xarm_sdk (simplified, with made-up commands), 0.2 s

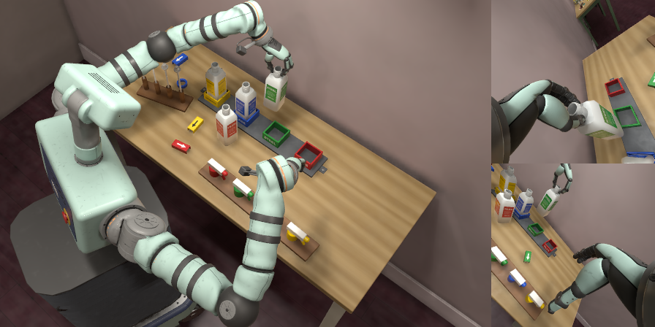R 471 -302 330, 0 0 -100, 91 42 0, 81, tips 13 -10 103, 18 89 104, 3 90 105. L 667 48 293, 0 1 -100, -72 69 0, 18, tips 13 -26 104, 20 -56 105, 5 -56 105. Base. Camera 75 -755 1385, 27 45 -85, 86 -51 0
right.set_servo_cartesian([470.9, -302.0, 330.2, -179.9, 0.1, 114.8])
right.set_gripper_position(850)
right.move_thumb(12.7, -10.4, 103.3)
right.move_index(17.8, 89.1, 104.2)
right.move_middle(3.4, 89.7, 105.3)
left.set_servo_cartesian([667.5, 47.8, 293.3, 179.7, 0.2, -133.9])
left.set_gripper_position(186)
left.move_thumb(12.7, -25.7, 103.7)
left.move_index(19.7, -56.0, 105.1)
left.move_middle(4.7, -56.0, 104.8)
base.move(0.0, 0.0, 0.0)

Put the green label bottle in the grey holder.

right.set_servo_cartesian([470.9, -302.0, 330.3, -180.0, 0.2, 114.8])
right.move_thumb(12.6, -10.3, 103.3)
right.move_index(17.8, 89.0, 104.3)
right.move_middle(3.4, 89.6, 105.3)
left.set_servo_cartesian([658.1, 18.2, 257.6, 179.6, 0.2, -135.4])
left.set_gripper_position(32)
left.move_thumb(13.8, -37.9, 99.4)
left.move_index(18.8, -49.1, 102.7)
left.move_middle(5.4, -48.8, 101.7)
